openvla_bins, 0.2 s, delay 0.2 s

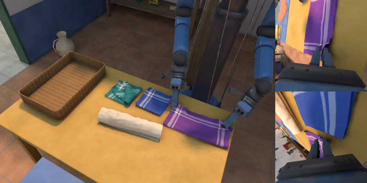R 183 60 1028, -13 99 3, 33 1 94, 16. L 410 148 952, -62 76 22, 34 0 94, 14. Base. Camera 810, 2 -69 -72

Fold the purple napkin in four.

130 113 127 128 129 129 64 138 115 123 128 128 128 63 128 128 128
